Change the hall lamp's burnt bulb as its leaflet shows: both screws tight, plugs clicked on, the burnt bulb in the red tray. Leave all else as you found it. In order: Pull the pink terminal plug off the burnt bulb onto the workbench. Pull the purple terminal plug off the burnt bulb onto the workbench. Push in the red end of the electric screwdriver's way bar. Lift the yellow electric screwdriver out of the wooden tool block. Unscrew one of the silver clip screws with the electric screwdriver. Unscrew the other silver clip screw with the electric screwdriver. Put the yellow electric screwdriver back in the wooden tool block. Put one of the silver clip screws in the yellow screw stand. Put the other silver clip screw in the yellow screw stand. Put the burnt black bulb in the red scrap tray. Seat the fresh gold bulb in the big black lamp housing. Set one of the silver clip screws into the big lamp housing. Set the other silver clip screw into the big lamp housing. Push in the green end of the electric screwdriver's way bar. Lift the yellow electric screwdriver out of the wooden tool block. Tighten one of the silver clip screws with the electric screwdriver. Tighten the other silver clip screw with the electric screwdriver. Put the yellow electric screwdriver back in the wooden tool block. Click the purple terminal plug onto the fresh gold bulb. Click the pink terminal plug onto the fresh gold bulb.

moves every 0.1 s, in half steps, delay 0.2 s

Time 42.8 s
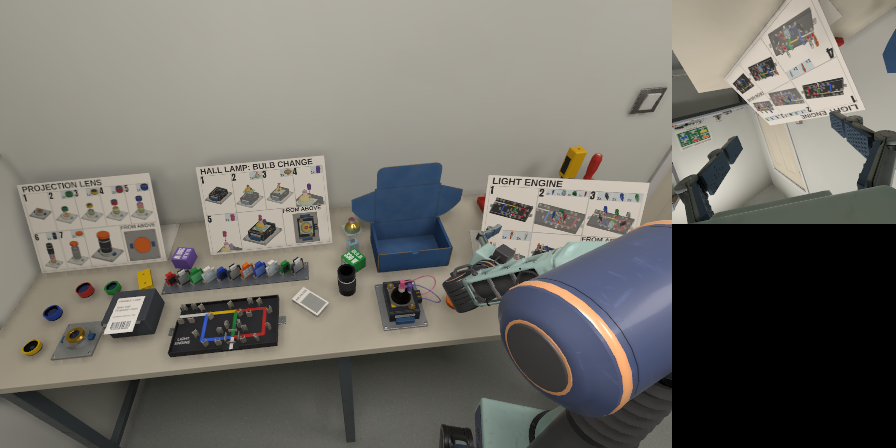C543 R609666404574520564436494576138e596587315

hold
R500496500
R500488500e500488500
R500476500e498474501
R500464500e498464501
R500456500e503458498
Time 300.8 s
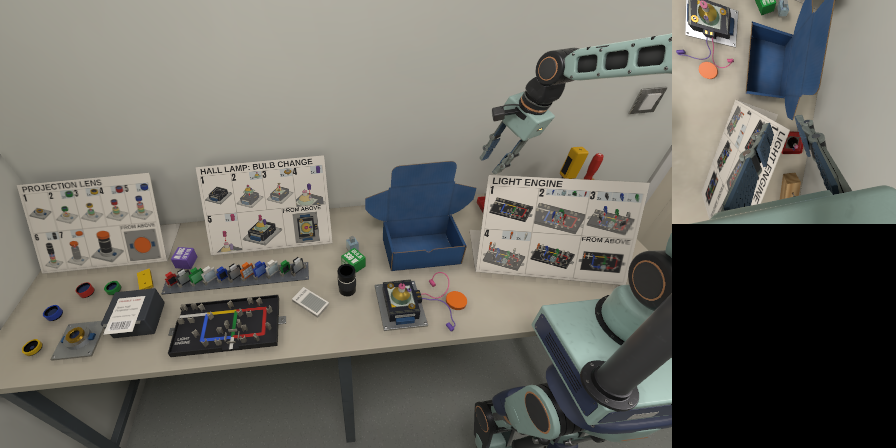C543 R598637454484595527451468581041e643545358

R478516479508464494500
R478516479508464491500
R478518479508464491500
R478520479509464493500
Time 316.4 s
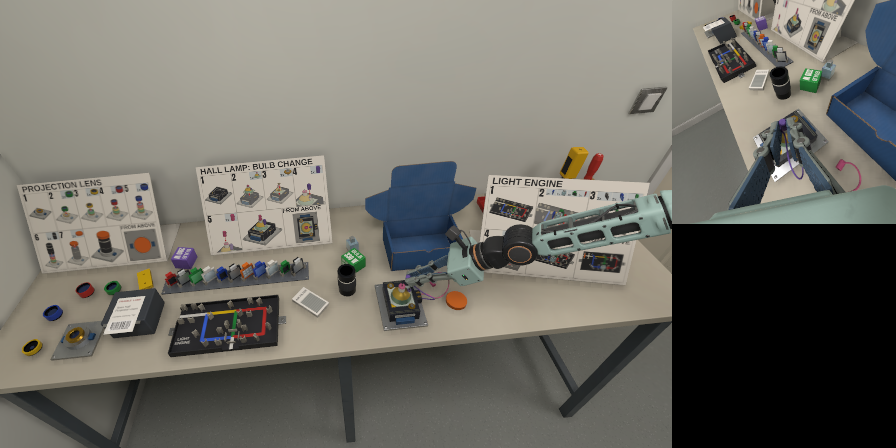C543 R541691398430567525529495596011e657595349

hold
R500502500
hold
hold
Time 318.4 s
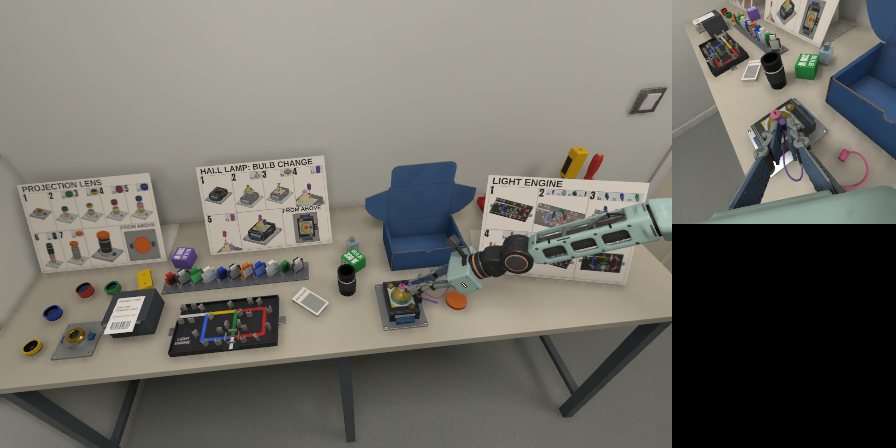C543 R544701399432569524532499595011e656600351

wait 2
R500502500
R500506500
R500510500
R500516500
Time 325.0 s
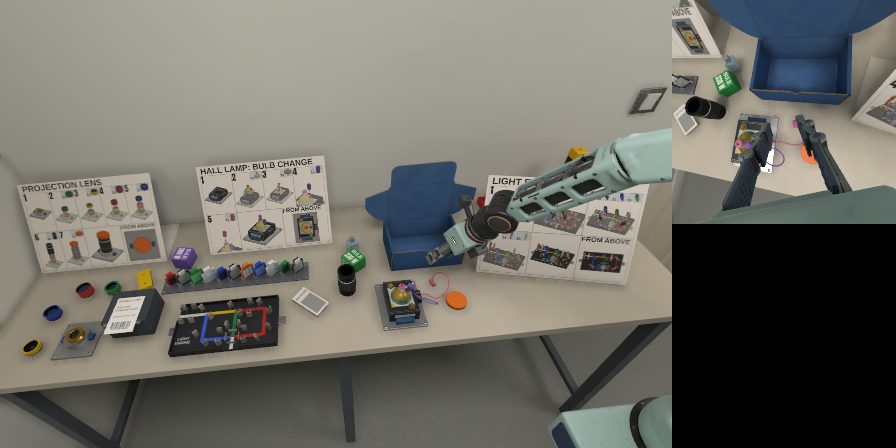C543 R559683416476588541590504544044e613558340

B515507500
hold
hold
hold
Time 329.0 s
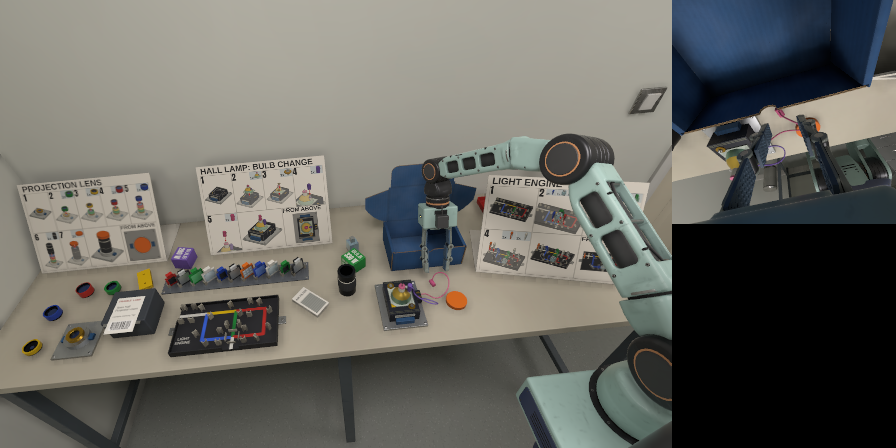C543 R563705423503592461600500509052e605596389

R502542496
R500534497
R500526497
R499518498e504510505
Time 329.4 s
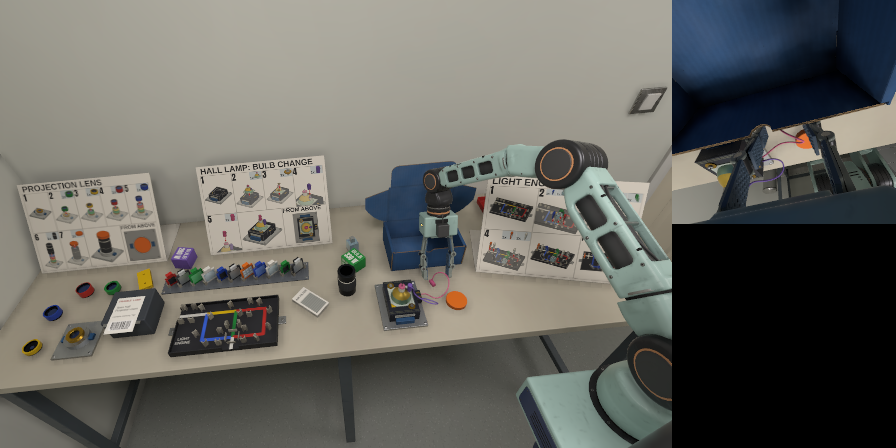C543 R565714423504592461600500509060e605601391

R499512498e505508503
hold
hold
hold
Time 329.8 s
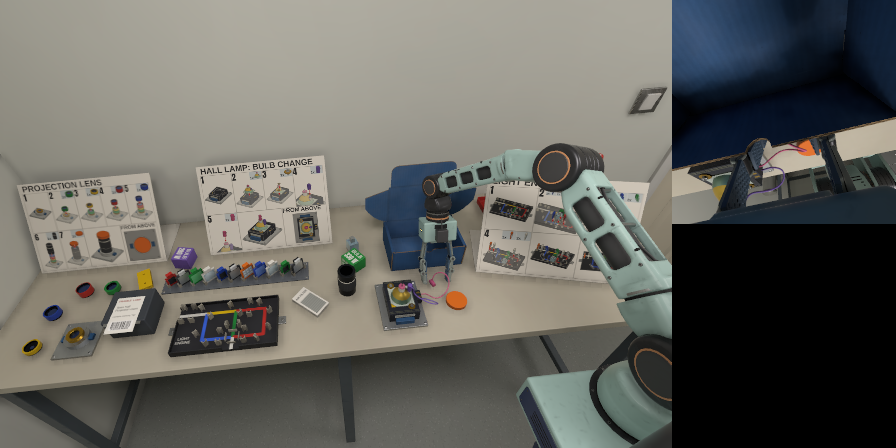C543 R565718422504592461600500509060e605603392

R488506497500500503461
R478504497
R478504497
R490506497500500503500
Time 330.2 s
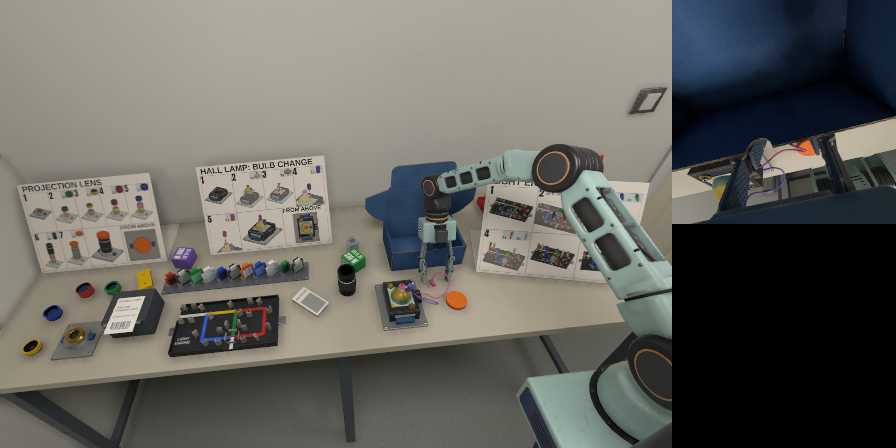C543 R564718422505592461600499509059e604603392

R496506498
hold
hold
hold
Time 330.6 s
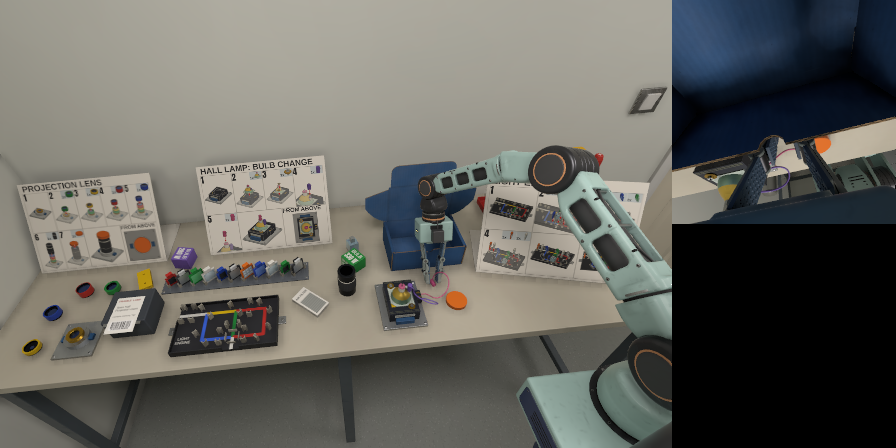C543 R562718422504592461600499509022e603604392

R496504498500500503479
hold
hold
hold
hold
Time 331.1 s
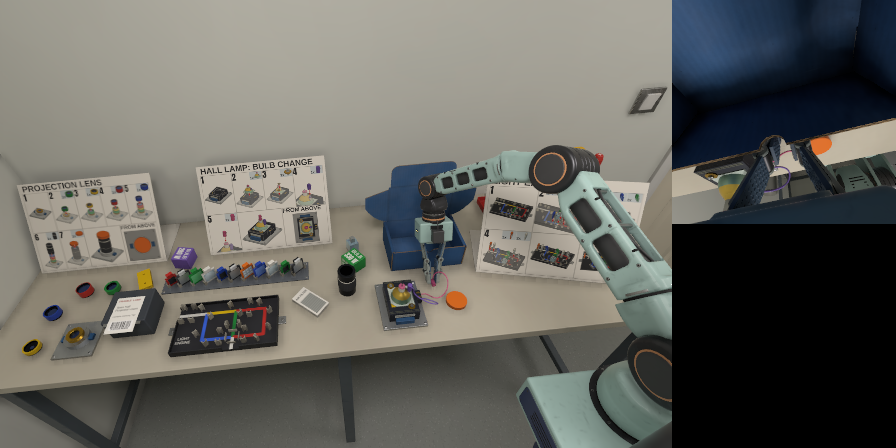C543 R562718422504592461600500509013e603604392

R499504498500500500500
hold
hold
R499498498
R499490498
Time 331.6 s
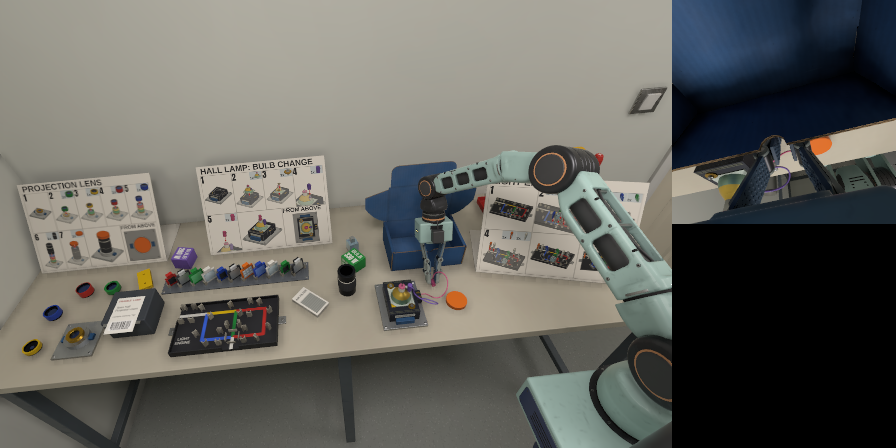C543 R562718422504592461600500509012e603604392

R499480498500498503500
R499472498501494507500
R496468498501488514500
R493468495501484520500
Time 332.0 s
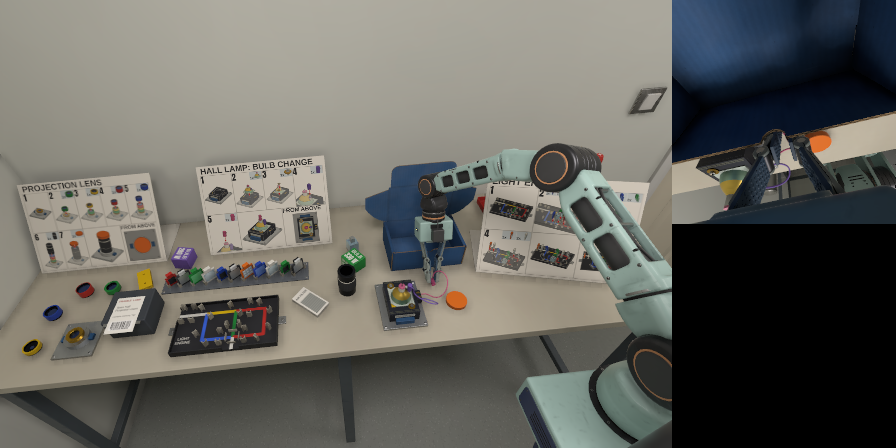C543 R561716422503592461599501510012e604602391

R492472493500480526500
R489472493502478529500
R491474492504478530500
R489474493505478532500
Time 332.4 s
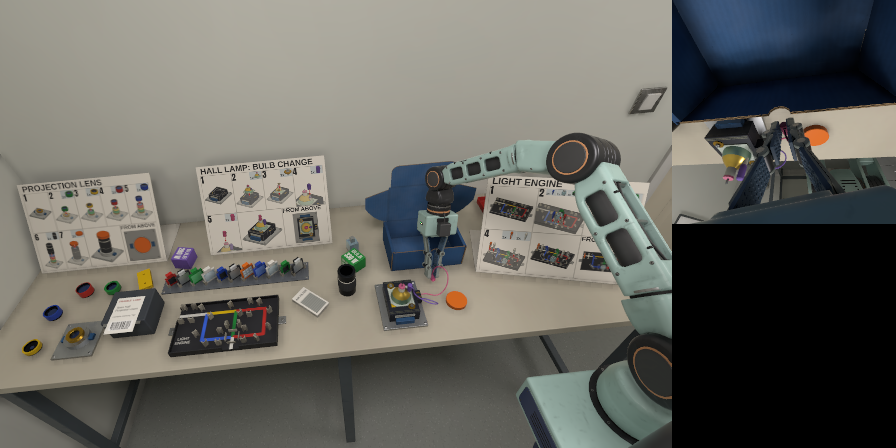C543 R560709421495592462596515522012e610597390

R491476495505478532500
R491476495506478531500
R492476493509480531500
R492474493509480531500
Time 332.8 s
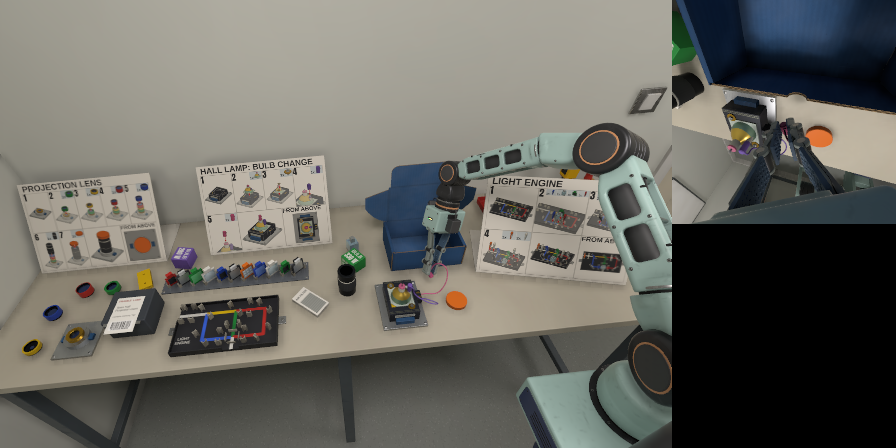C543 R558704419480590462585535538012e621593389

R492474493511482533500
R491476495512482531500
R491478492514482530500
R491478492514482530500e559512494
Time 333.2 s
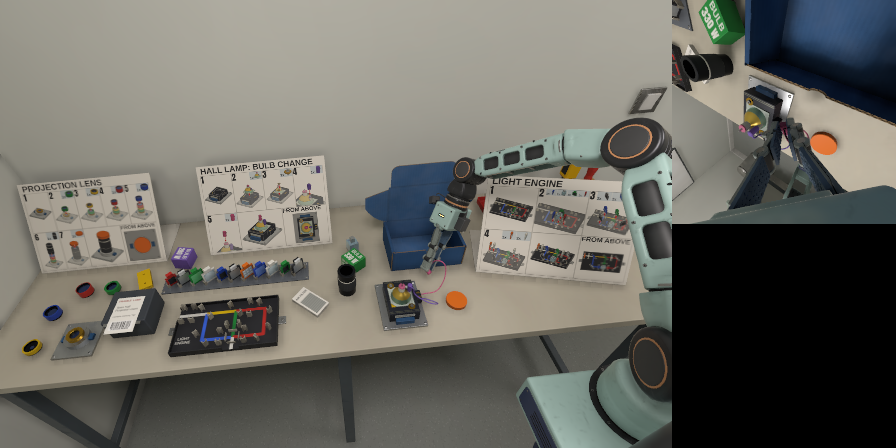C543 R556699418465586464568550553012e632591388

R489480493515482532500
R488482492516484530500
R486484488518484529500
R486486486519484531500
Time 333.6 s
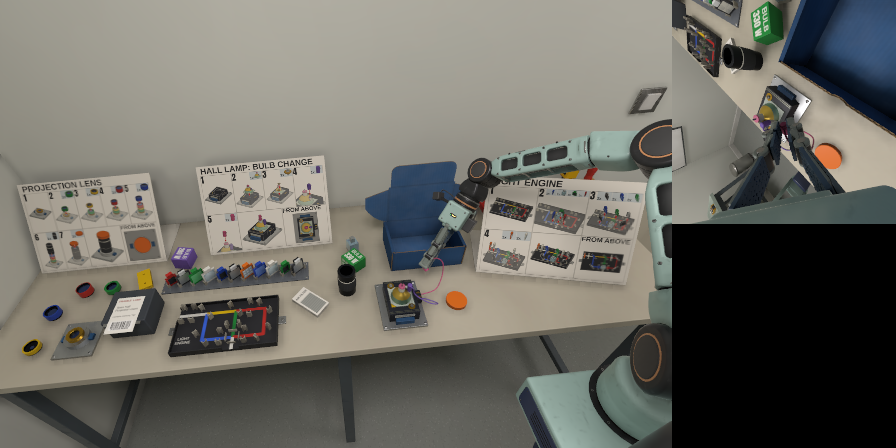C543 R554694416450580467547557567012e644593387

R486488486519486531500
R484488487521486529500
R483490485521486527500
R483490485522488528500
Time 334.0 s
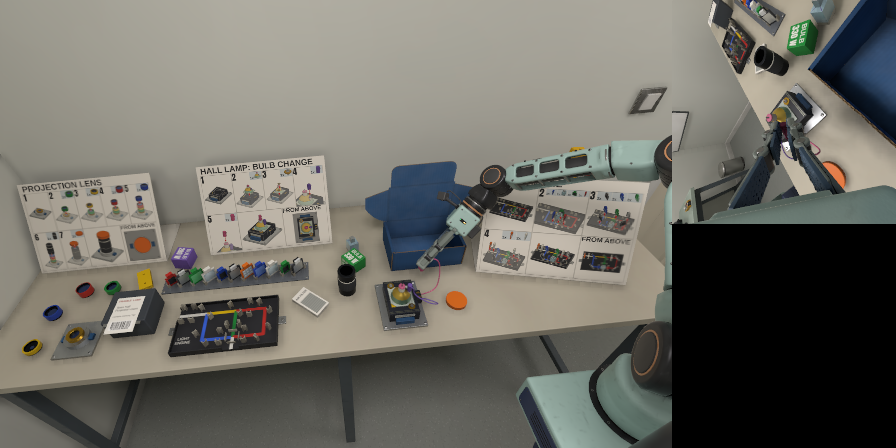C543 R551691413436571471525555580012e656598385

R483490485524488527500
R483490485526488526500
R482490484526490526500
R483492485526490526500
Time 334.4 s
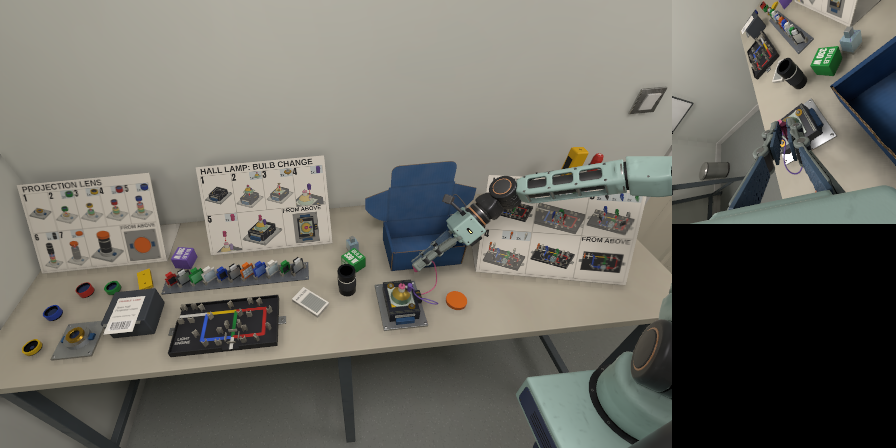C543 R547689409425562475506543590012e666607384

R485494484527490524500
R482498484529492523500
R482500484529492523500
R483502485526492520500
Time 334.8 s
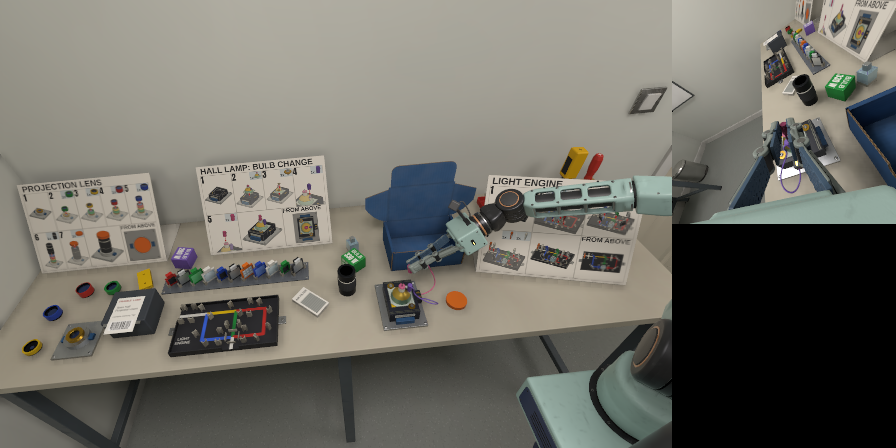C543 R543688406416551479491525596012e674619382

R487506490520494515500
R491508492516498510500
R495510494509498505500
R498510497504498502500
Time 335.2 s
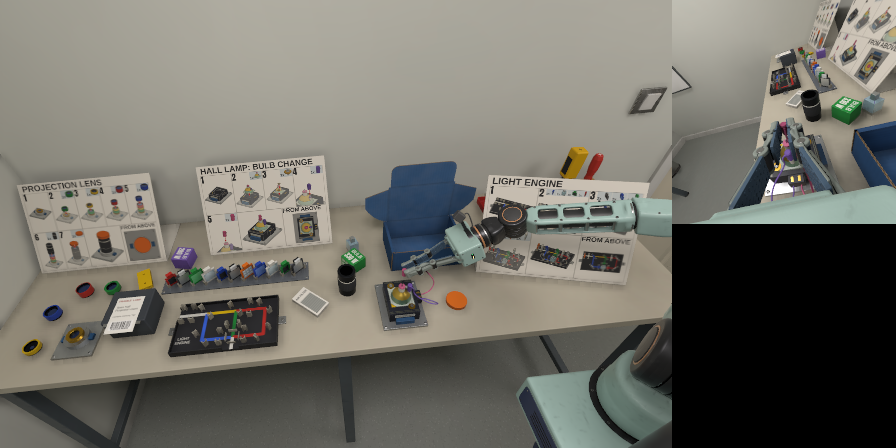C543 R539688402410541483483504598012e679632380

hold
R500502500
hold
hold
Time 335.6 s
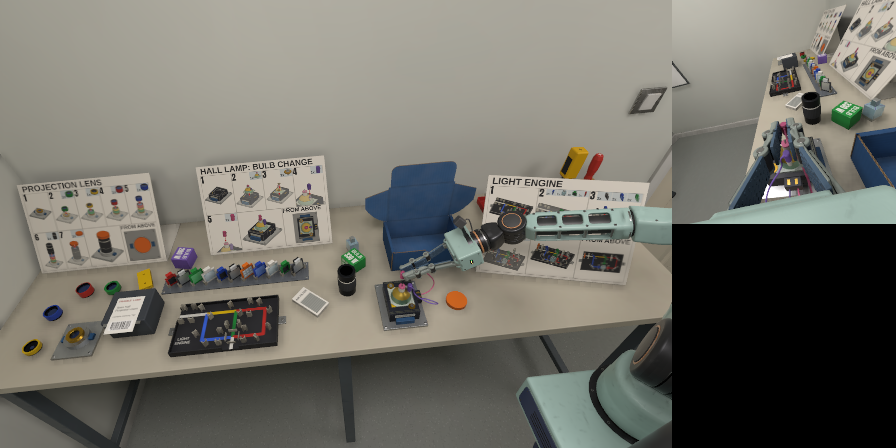C543 R538690402409539484482499598012e680636380

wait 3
R502504499
R500508497
R499514493
R498518491497500500500
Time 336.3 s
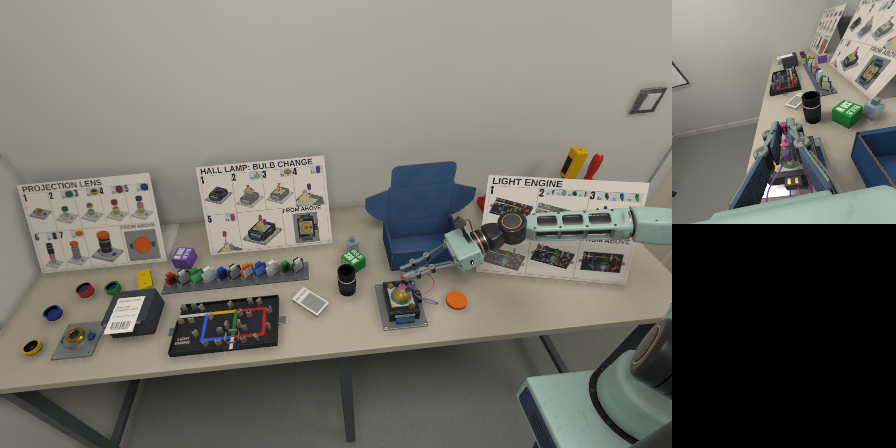C543 R538691401409539484482499598012e680636380

R499514493
R500510497
hold
hold
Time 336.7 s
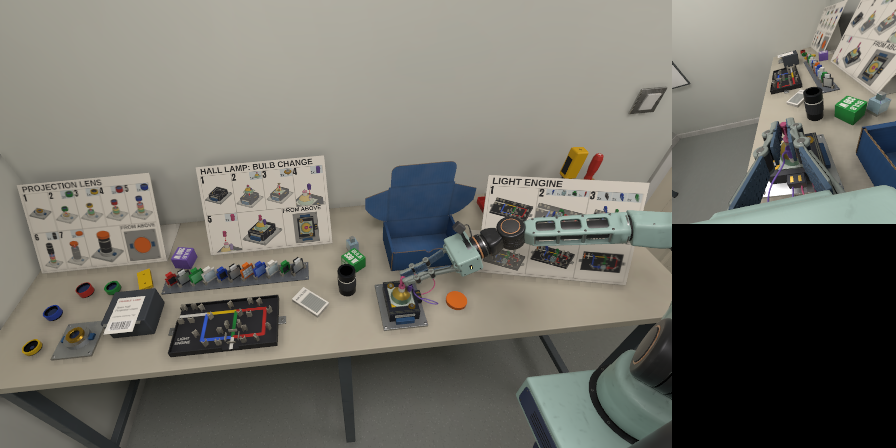C543 R538694400409539483482500598012e680638379

hold
R500502500
R500504500
R500508500
R500510500
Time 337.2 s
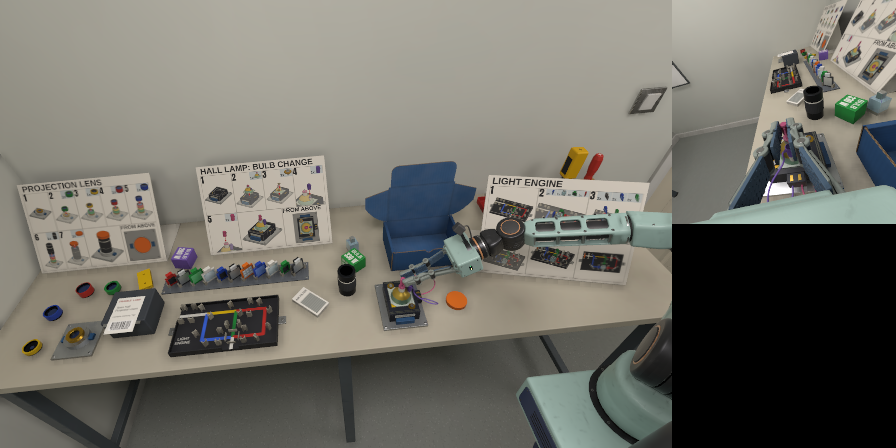C543 R538694400410539483482500598012e680638380

R500508500
R500506500
R500504500
hold
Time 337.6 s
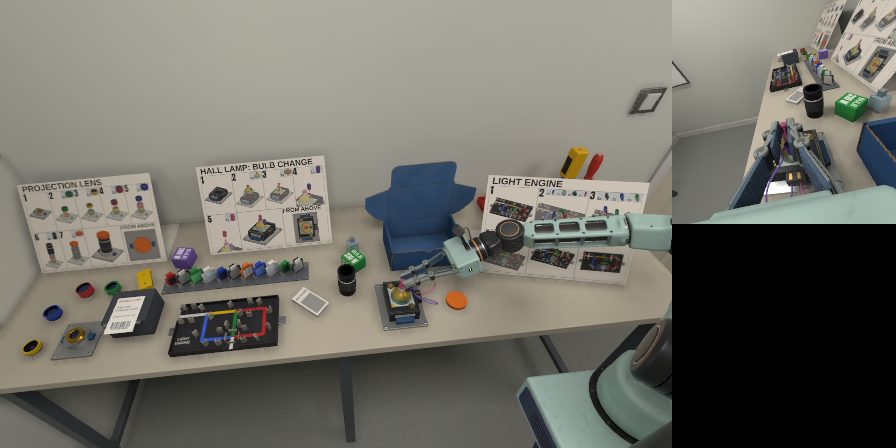C543 R538696400410539483482500598012e680640380

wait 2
R500502500
R500506500
R500510500
R500514500
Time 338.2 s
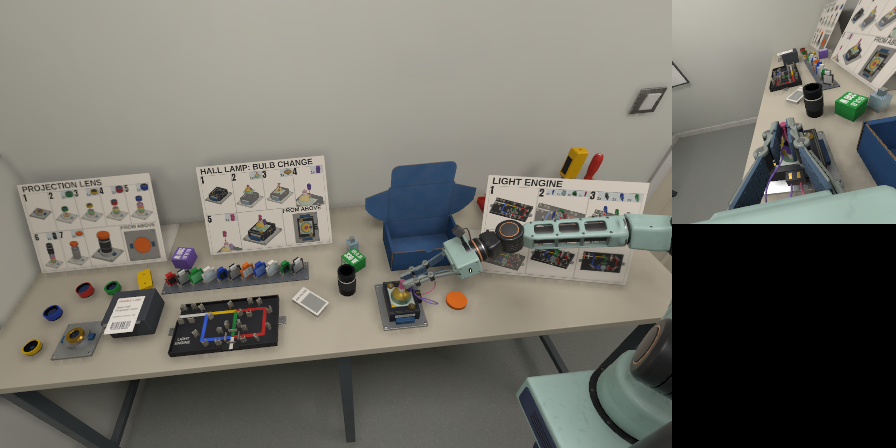C543 R538697400410539483482500598012e679640380

R500518500
R500522500
R500526500
R500526500
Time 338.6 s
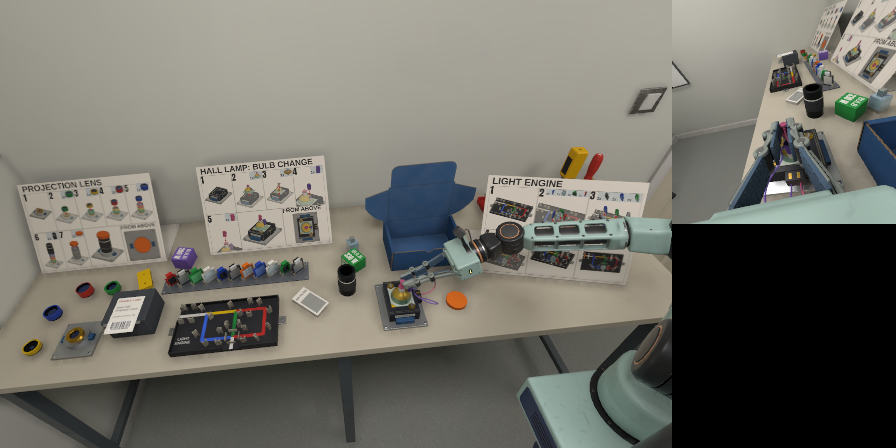C543 R538697400409538483482500598012e680642379

hold
hold
R500522500
hold
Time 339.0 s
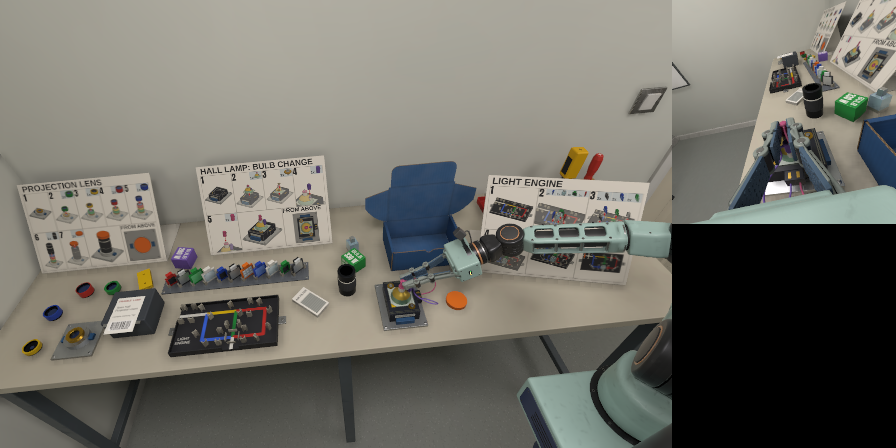C543 R538698400408536484482500598012e680644379

hold
R500516500
R500508500
R500502500
R499496498
hold
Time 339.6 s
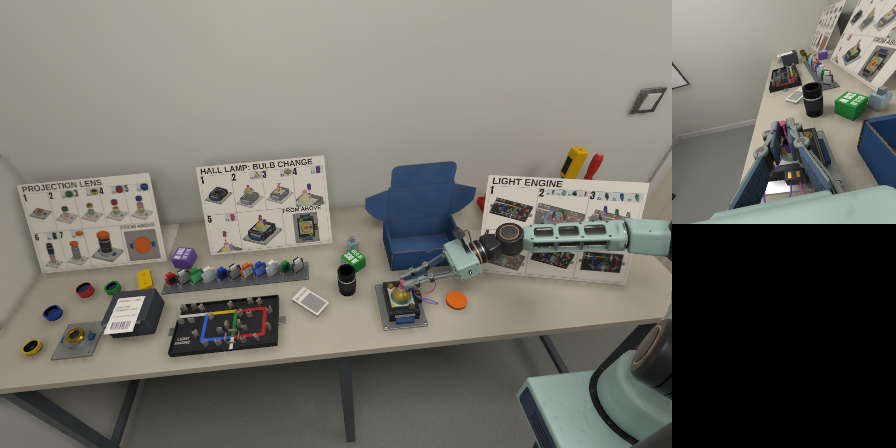C543 R538698400409538483482500598012e680643379

hold
R500498500
R500500500500498500512
hold
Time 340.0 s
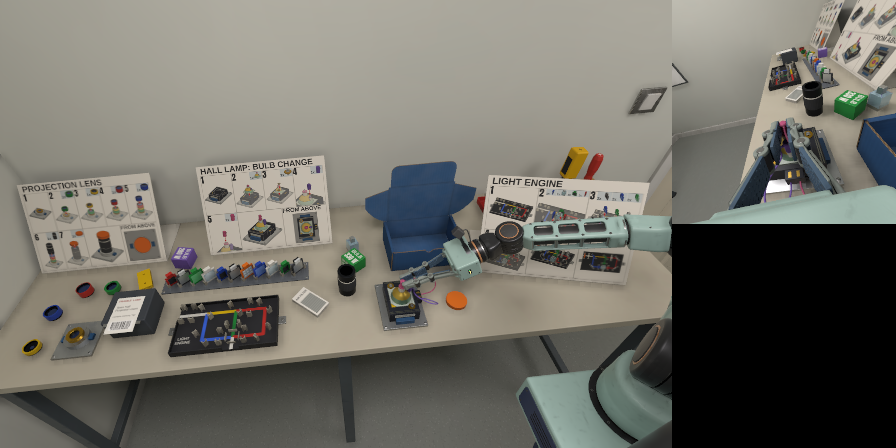C543 R538698400410539484482500598012e680640380

R501502502
hold
hold
hold
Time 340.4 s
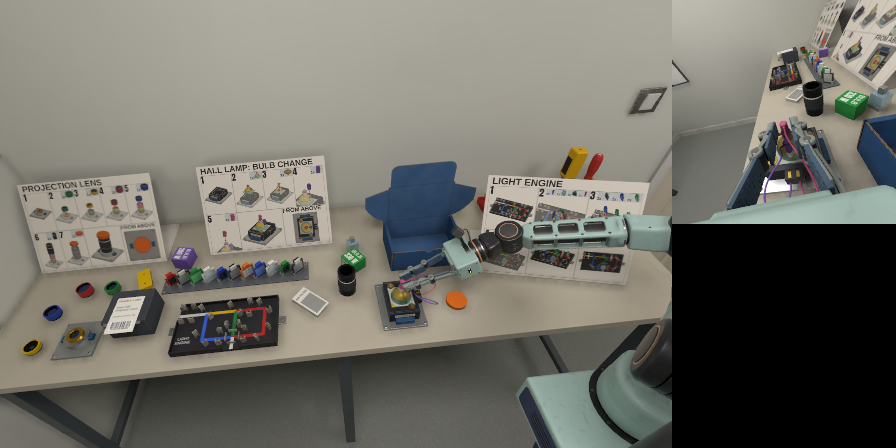C543 R538698400410540483482501598024e679640380

R503498500
R508494501
R517484502
R527472504500500500510
R537458504
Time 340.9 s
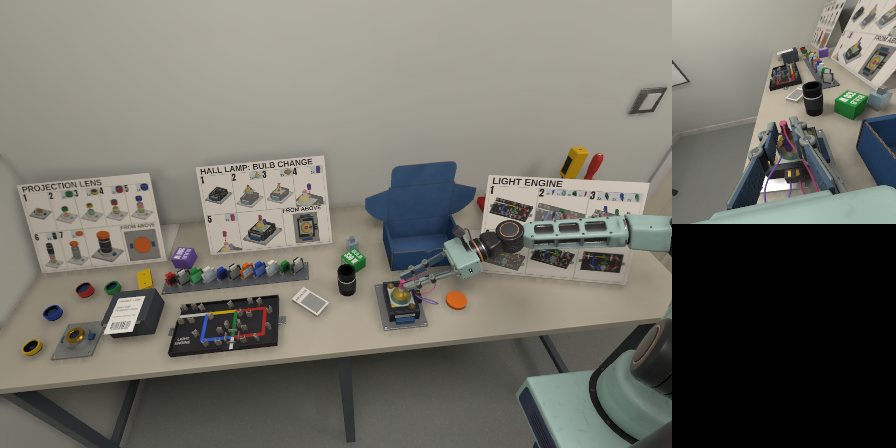C543 R539697400410539483482500598024e680640379

R542446505500500500516
R543434506
R541426506
R532434505
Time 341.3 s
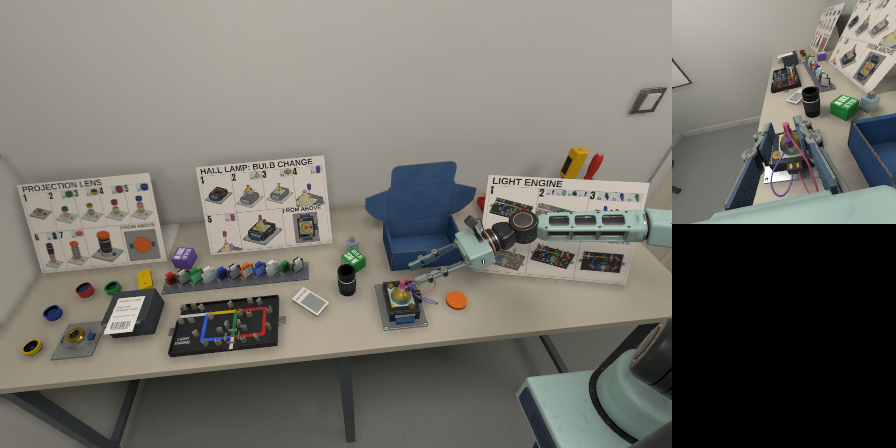C543 R547688401410540483482501598040e686634374

R525444503
R516462500
R510476503
R504488502
